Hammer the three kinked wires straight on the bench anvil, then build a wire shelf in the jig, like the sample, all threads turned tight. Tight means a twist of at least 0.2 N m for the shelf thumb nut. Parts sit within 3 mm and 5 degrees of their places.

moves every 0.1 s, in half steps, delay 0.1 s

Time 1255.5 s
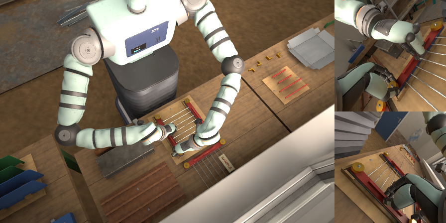C565 R498743335501600501585499552001t512531604i518544605m504544604e407690317 L511742314500600500594500533015t516474604i520448605m505445605e562682385

L500496500500538500500
Lt500472487i498512495m499516493
L500496494
hold
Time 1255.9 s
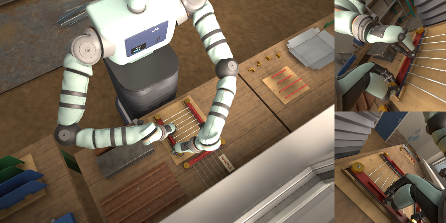C565 R498743335501600501585499552001t512531604i518544605m504544604e407690317 L511743314500600500599500513009t521470603i520450604m505446605e556683382

hold
Lt493477488
hold
hold
Lt496488496i498506498m500508497
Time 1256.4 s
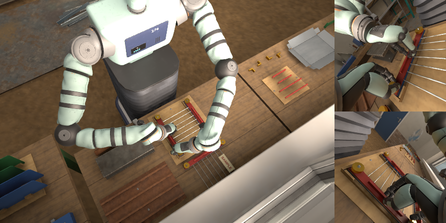C565 R498743335501600501585499552001t512531604i518544605m504544604e407690317 L511743314500600500599500512007t522468602i520451604m505446605e555683382

Lt501500500i500501500m500501500
Lt500501500i500499500m500499500
Lt499501500i500499500m500498500
Lt498501500i500498500m500498500
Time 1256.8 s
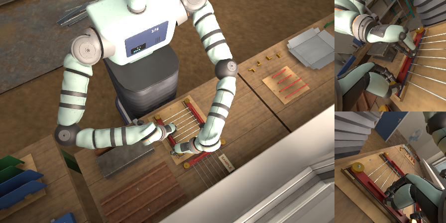C565 R498743335501600501585499552001t512531604i518544605m504544604e407690317 L511742314500600500599500512013t524471603i521448605m505444605e555683382

Lt498502500i500498500m500497500
Lt494511501i500491500m500493500
Lt491514501i500489500m500494500
Lt489514501i499492500
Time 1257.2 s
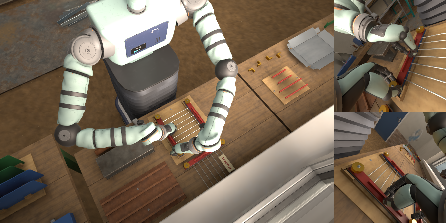C565 R498743335501600501585499552001t512531604i518544605m504544604e407690317 L511742314500600500599500512024t521478604i521442605m505439605e555683382

Lt492506500i499497500
L501498504500480500500t497500500
L503498503500446500500
L503496503499424499500e555478525
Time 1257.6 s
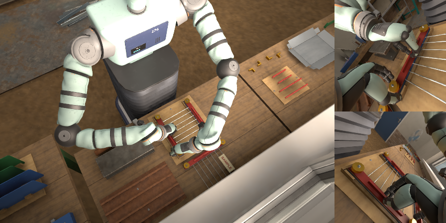C565 R498743335501600501585499552001t512531604i518544605m504544604e407690317 L511743313500600500595500531035t513485604i520437605m505437605e560683385

L501496501500416500500i500500501
L500498503501414501500
L498498504500416503500
L497496503497434503500
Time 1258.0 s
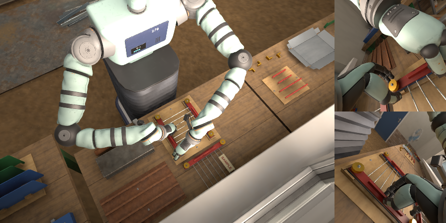C565 R498743335501600501585499552001t512531604i518544605m504544604e407690317 L511743314500600501557499582035t513485604i520437606m505437605e568673387

L499494501499468501500
hold
hold
hold
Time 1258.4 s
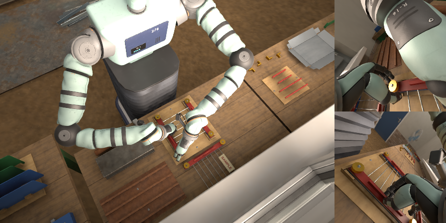C565 R498743335501600501585499552001t512531604i518544605m504544604e407690317 L511742314500600500545500589035t513484604i520437606m505437605e568673387

hold
hold
hold
hold
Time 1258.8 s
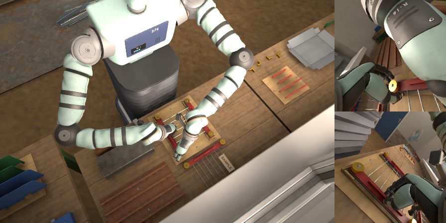C565 R498743335501600501585499552001t512531604i518544605m504544604e407690317 L511742314500600500545500589035t513484604i520437606m505437605e568673387

hold
Lt500496501i500506500m500505500
hold
Lt500496500i500507499m500505500
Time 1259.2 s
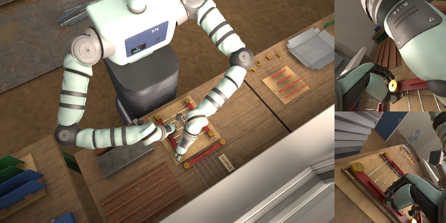C565 R498743335501600501585499552001t512531604i518544605m504544604e407690317 L511742314500600500545500589029t513482605i520441606m505441605e568673387

Lt500495500i500507500m500505500
Lt500495500i500506500m500505500
Lt500495500i500500499m501500500
Lt500499499i500503499m500501499
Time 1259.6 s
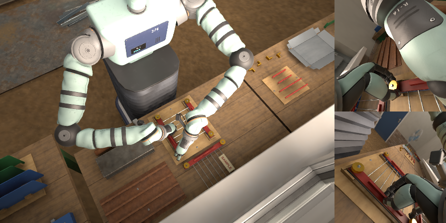C565 R498743335501600501585499552001t512531604i518544605m504544604e407690317 L511742314500600500545500589021t513478605i520445606m505444606e568673387

Lt501488496i499509497m500507497
Lt502476491i498515496m499513495
Lt503469486i497518493m499517493
L501496501500508500500
L501496501500522500500t504469486
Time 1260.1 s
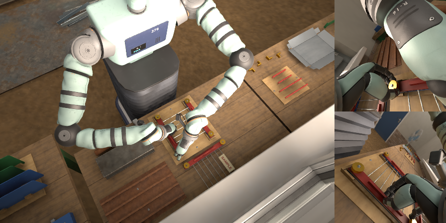C565 R498743335501600501585499552001t512531604i518544605m504544604e407690317 L511743314500600500546500589016t513475604i521448605m504446605e568673387

L501496499500538500500t503473488i496515494m501513494
L501496499500554500500t502474489i496514495
L500496500499548501500t500472488i496515494
L499496501499524501500t498470486i496517493m500514494
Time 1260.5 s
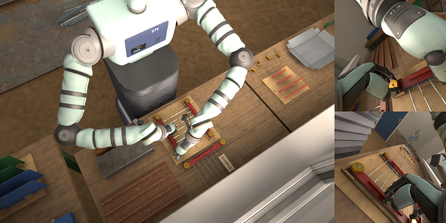C565 R498743335501600501585499552001t512531604i518544605m504544604e407690317 L511743313500600500568500574015t517475604i521448605m504447605e567673386

Ri499490496m500492497 L500496503m500513494
hold
Lt496470486
hold
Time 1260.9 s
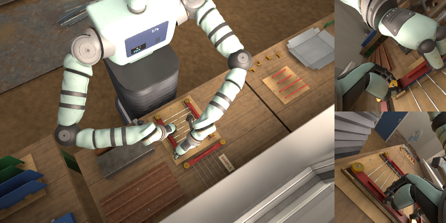C565 R498743335501600501585499552001t512531604i519544605m504545605e407690317 L511743313500600500575500566015t518475604i520448605m506448604e567675386

hold
L500496503500518500500t495470486
L500496503500534500500
L500496503500538500500
L500496503499536499500t493470486m499512494
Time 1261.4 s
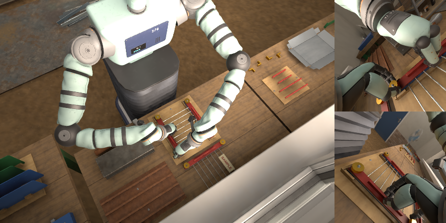C565 R498743335501600501585499552001t512531604i519544605m504544605e407690317 L511742313500600500582500557015t519475604i520448605m506448604e565677386

L501496501499524499500
Lt490471486
Rt501518493m500492495 L501496501500502500500
Lt488471486m500511495
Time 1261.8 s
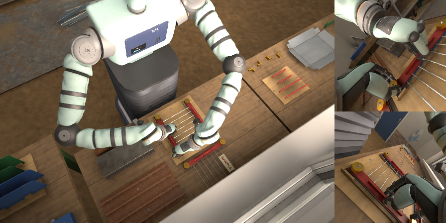C565 R498743335501600501585499552001t512531604i519544605m504544605e407690317 L511743313500600500591500541014t521474604i519447605m505449604e562680385

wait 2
Lt494485495i499509497m500506498
Lt501500500i500501500m500501500
Lt500501500i500499500m500499500
Lt499501500i500499500m500498500
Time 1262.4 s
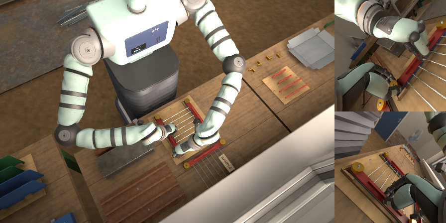C565 R498743335501600501585499552001t512531604i519544605m504544605e407690317 L511742313500600500591500542015t522475604i520447605m505448604e562680385

Lt498502500i500498500m500497500
Lt498502500i500498500m500497500
Lt495509500i500491499m500491500
Lt492510500m500491500
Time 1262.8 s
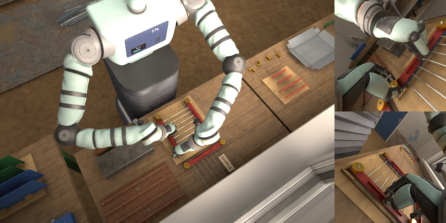C565 R498743335501600501585499552001t512531604i519544605m504544604e407690317 L511742313500600500591500541021t521478604i520443606m505444605e562680385

Lt493507501i500493500
hold
Lt498500500
Lm501499501
hold
Lt499500500
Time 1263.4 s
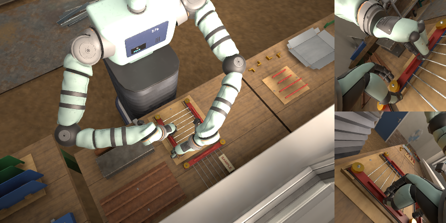C565 R498743335501600501585499552001t512531604i519544605m504544604e407690317 L511742313500600500591500541038t514486604i520435605m505436605e562680385

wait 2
L501498501500462500500
L501498501500424500500
L501496504500416500500
L498496507501422501500e509470498
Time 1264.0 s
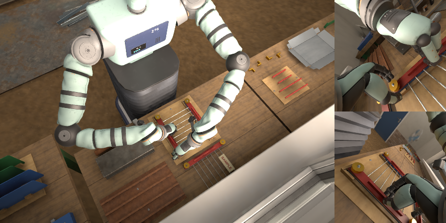C565 R498743335501600501585499552001t512531604i519544605m504544604e407690317 L512743313501600500570499571038t513486604i520435605m506435606e567672385

L497496503499448501500
L500496500499478501500
L500496500499494501500
hold
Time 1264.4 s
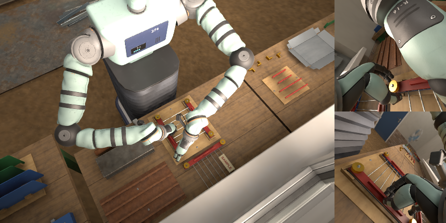C565 R498743335501600501585499552001t512531604i519544605m504544604e407690317 L511742313500600500545500589038t513486604i520435605m506435606e568672386

hold
Lt500499500i500501500m500502500
Lt500495500i500505500m500506500
hold
Lt500495500i500505500m500506500
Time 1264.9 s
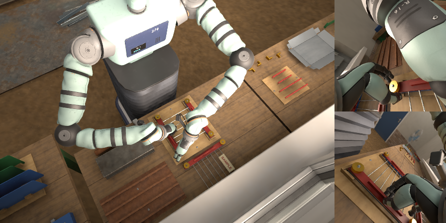C565 R498743335501600501585499552001t512531604i519544605m504544604e407690317 L511742313500600499545501589035t513485604i520437605m506438606e568672386

Lt500496500i500505500m500506500
Lt500496500i500505500m500506500
Lt500496500i500505500m500506500
Lt500501500i500505500m500501500
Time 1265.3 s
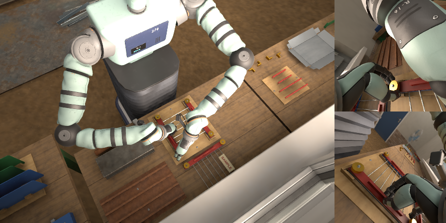C565 R498743335501600501585499552001t512531604i519544605m504544604e407690317 L511742313500600499545501589022t513479605i520444605m506445606e568672386

Lt500501500i500505500
Lt500496499i500502499m499504498
L501498504t501483495i499507497m499510496
Lt502474491i498512495m499514494
Lt502476492
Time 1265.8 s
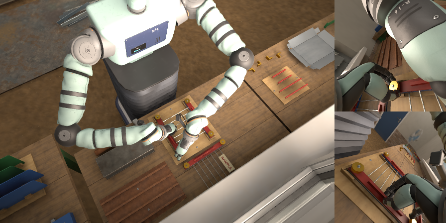C565 R498743335501600501585499552001t512531604i519544605m504544604e407690317 L511742313500600499545501589018t513478604i520446605m505447605e568672386

L500498503500510500500
L500498503500526500500t502478492
L500498503501542499500
L500498503501554499500
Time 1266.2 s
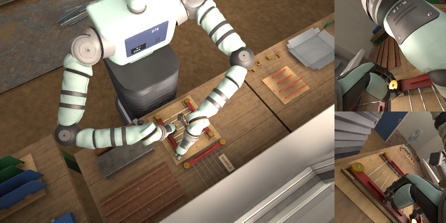C565 R498743335501600501585499552001t512531604i519544605m504544604e407690317 L511743313500600500553501585017t514477604i520447605m505448605e567671386

L500498503499544501500t499478492i498513496
L498498504499520501500t497475490i498515495m500512494
Lt496472488i498516494m500513493
Lt496470487i498517494m500515493
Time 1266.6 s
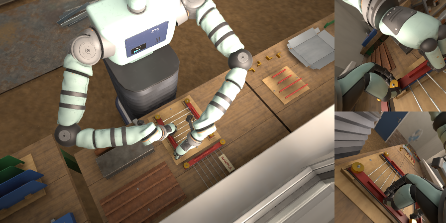C565 R498743335501600501585499552001t512531604i519544605m504544604e407690317 L512743313500600500574500567016t518476604i520447605m504449605e566673386

Lt495470487
hold
hold
hold
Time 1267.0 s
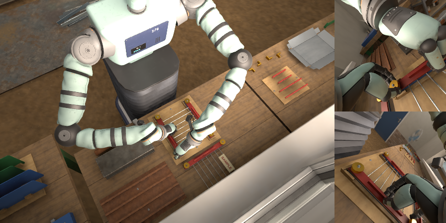C565 R498743335501600501585499552001t512531604i519544605m504544604e407690317 L511743313500600500575500567016t518477604i520448605m505449605e566673386

L500498503500520500500t494469486i497515494
L500498503500538500500
L500496503499528501500
hold
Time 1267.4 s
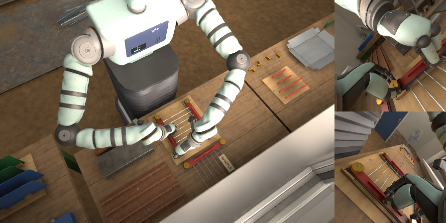C565 R498743335501600501585499552001t512531604i519544605m504544604e407690317 L511743313499600500584501554015t518476604i519448605m505449605e565677386

Lt492470486
hold
hold
Lt490470486
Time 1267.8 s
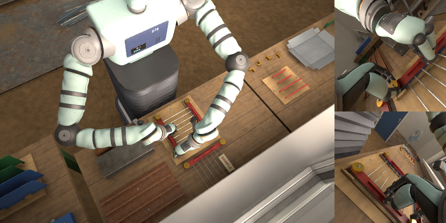C565 R498743335501600501585499552001t512531604i519544605m504544604e407690317 L511743313499600500585501553015t518476604i519448605m505449605e565677386

hold
hold
hold
Lt488470486i499515494m499514493
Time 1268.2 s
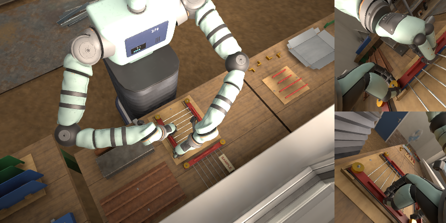C565 R498743335501600501585499552001t512531604i519544605m504544604e407690317 L511742313499600500585501553015t518476604i519448605m505449605e565677386

Ri498489495
Rt501512496i499493497m501495498 Lt493479492i499510496m500510495
Rt500503499i500498499m500499499 L501498501t498495499i499502499m501503499
Rt500499500i500501500m500501500 Lt501501500i499499500m501500500
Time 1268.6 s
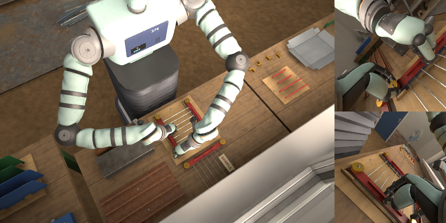C565 R498743335501600501585499552001t512531604i519544605m504545605e407690317 L511742313499600500585501553016t518476604i520447605m504449605e565677386

Rt500499500i500501500m500501500 Lt500502500i499499500m501499500
Rt500498500i500502500m499502500 Lt499502500i499498500m501498500
Rt500497500i500503500m499502500 Lt499502500i500498500m500498500
Rt500492500i501510500m499507500 Lt497506500i500493500m500491499
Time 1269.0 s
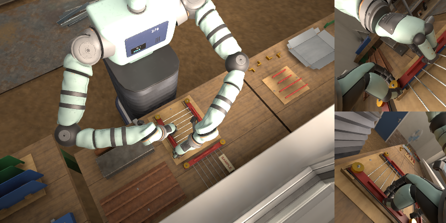C565 R498743335501600501585499552006t512528604i519546605m503547605e407690317 L511743313499600500585501552021t519479604i519444605m505446606e565678386

Rt500487500i501518500m501513500 Lt495509500i501491500m500487499
Rt501488500i499519499m501516500 Lt495506500m500490500
Ri499512499m502513500 Lm500496500
Rt501497500i500503500m501506500 Lt498500500
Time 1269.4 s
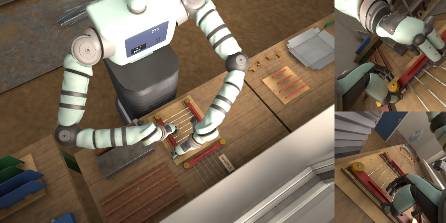C565 R498743335501600501585499552035t512516604i519564604m504563605e407690317 L511743313499600500585501552038t514486604i519436605m505435605e565678386

Rm501501500
R499492501 L500490503
R497474503 L501474507
R487456506 L502458517501500499500
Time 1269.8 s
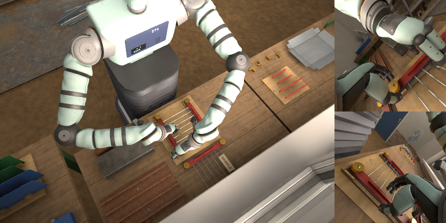C565 R498742335501600501585499552037t513515604i520564605m505564605e407690317 L511741313499600500585501552038t513486604i519435605m505435605e565677386

R467442514 L505444536
R451434517 L510434553
R444430519 L511432560
R448436517 L509438557
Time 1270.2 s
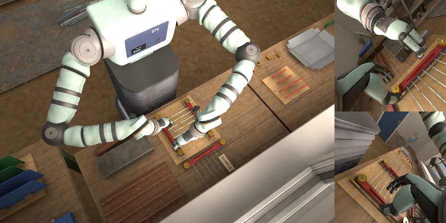C565 R488728338501600500585499552036t513515604i520564605m505564605e397679316 L513727323500600500585500552038t513486604i519435605m505435605e575666391

R461450514 L506452546
R474468510 L506468530
R487484506 L503484516
R497494503
